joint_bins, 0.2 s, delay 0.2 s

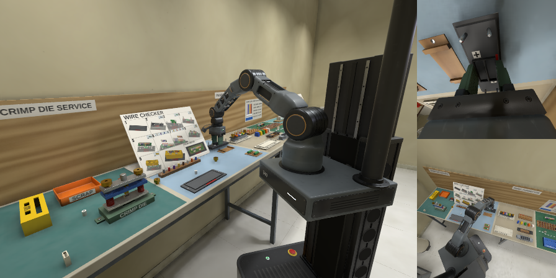R joints 70 52 74 0 54 -104, 254 -529 35, 0 0 -100, 56 -83 0, 37. Torso joints 467. Base. Camera 539 588 366, -19 -95 -26, -98 21 -3

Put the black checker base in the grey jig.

127 112 142 128 129 158 1 128 128 128 128
